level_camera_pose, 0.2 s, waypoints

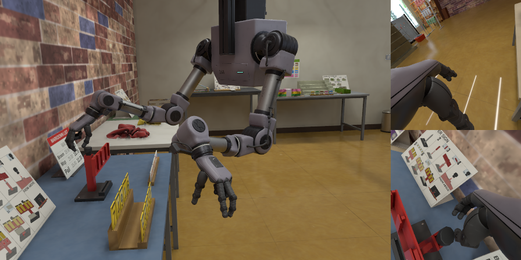R -491 338 1335, -3 100 0, -83 -2 -55, 26, tips 3 36 119, 23 77 126, 5 78 125, -11 40 66, -27 38 59. L 29 390 833, -13 98 -13, -74 0 67, 96, tips 15 12 123, 26 -105 124, 5 -106 125, -11 -40 66, -27 -38 59. Base. Camera 551, -1 21 98, 100 3 0
R377584584497600500417498445026t500500500i500500500m500500500r500500500l500500500 L507597458487598487426500567096t500500500i500500500m500500500r500500500l500500500 B500500500

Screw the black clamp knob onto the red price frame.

R383587584500600500417500445067t509457504i500499500m500499500l500500499 L509598458488598487426500567096
